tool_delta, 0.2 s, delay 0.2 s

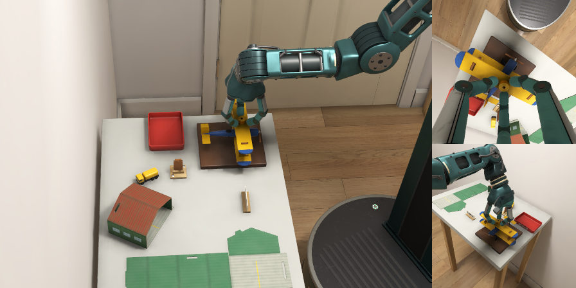R 108 1258 1234, -1 100 -1, 13 -1 -99, 26, tips 0 -21 152, 18 10 152, -18 11 152. Base. Camera 1362, 3 74 67, 100 -4 0

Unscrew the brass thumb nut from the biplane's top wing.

R500500500501500603476t500508499i491495498m509494497 B500500500
